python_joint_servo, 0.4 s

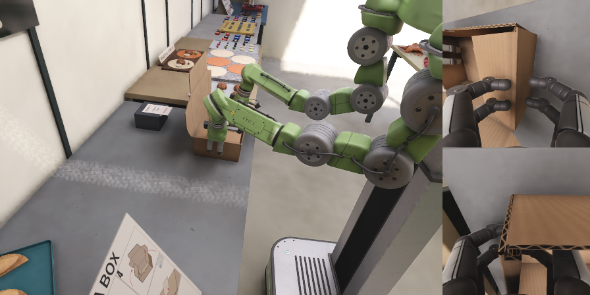R joints 30 -19 66 56 41 -111 -81, 482 -408 12, 23 -3 -97, 6 100 -2, 4, tips 19 -12 131, 18 8 130, -18 7 129, -18 -14 130. L joints -26 8 63 29 58 -105 -34, 527 -138 70, 0 -46 -89, 8 88 -46, 24, tips 19 25 130, 18 -15 119, -18 -15 121, -18 22 129. Torso joints 660. Base. Camera 471 764 697, 4 -81 -58, -99 -9 7
right.servo_j([0.529, -0.324, 1.156, 0.975, 0.719, -1.939, -1.405])
right.gripper.move(0.004)
right.move_thumb(0.019, -0.012, 0.131)
right.move_index(0.018, 0.008, 0.130)
right.move_middle(-0.018, 0.007, 0.129)
right.move_ring(-0.018, -0.014, 0.130)
left.servo_j([-0.456, 0.133, 1.097, 0.507, 1.009, -1.839, -0.594])
left.gripper.move(0.024)
left.move_thumb(0.019, 0.025, 0.130)
left.move_index(0.018, -0.015, 0.119)
left.move_middle(-0.018, -0.015, 0.121)
left.move_ring(-0.018, 0.022, 0.129)
torso.move(0.660)
base.move(0.000, 0.000, 0.000)

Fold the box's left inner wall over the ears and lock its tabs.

right.servo_j([0.526, -0.317, 1.155, 0.969, 0.719, -1.942, -1.401])
right.gripper.move(0.000)
right.move_thumb(0.019, 0.004, 0.119)
right.move_index(0.018, -0.009, 0.117)
right.move_middle(-0.018, -0.008, 0.119)
right.move_ring(-0.018, 0.003, 0.121)
left.servo_j([-0.502, 0.142, 1.104, 0.508, 0.903, -1.843, -0.553])
left.gripper.move(0.022)
left.move_thumb(0.019, 0.020, 0.129)
left.move_index(0.018, -0.017, 0.128)
left.move_middle(-0.018, -0.017, 0.129)
left.move_ring(-0.018, 0.015, 0.126)
torso.move(0.658)
